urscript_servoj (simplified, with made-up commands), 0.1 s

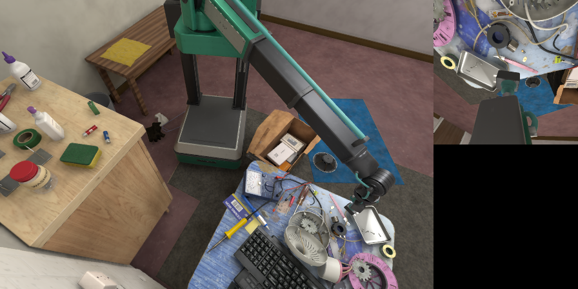R joints -46 74 217 217 -1 -66 77, 667 645 646, 11 11 -99, -49 -86 -15, 0. Torso joints 575. Camera 970 188 1426, -54 -9 -84, -16 99 0
servoj([-0.8111, 1.2850, 0.217, 0.217, -0.0091, -1.1448, 1.3388])
rq_move(255)
set_torso([0.575])

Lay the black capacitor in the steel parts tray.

servoj([-0.8518, 1.2942, 0.237, 0.237, -0.0186, -1.1703, 1.3821])
